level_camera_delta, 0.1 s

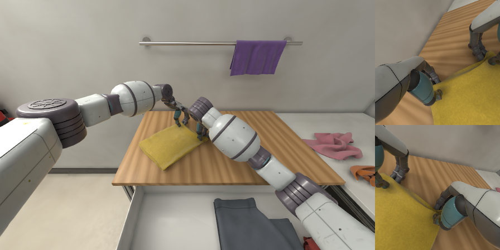R 85 506 577, -13 99 -3, 65 11 75, 14, tips 23 45 150, 30 77 152, 6 83 153. L -41 506 708, -4 99 -13, -74 -12 -66, 17, tips 22 -43 150, 30 -79 153, 6 -83 153. Base. Head 0 36. Camera 681, 0 59 81, 100 0 0

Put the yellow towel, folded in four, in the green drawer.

R498501499498500501486t502517494i499490498m501492498 L498501499499500501483t502482494i500513496m500508498 B500500500
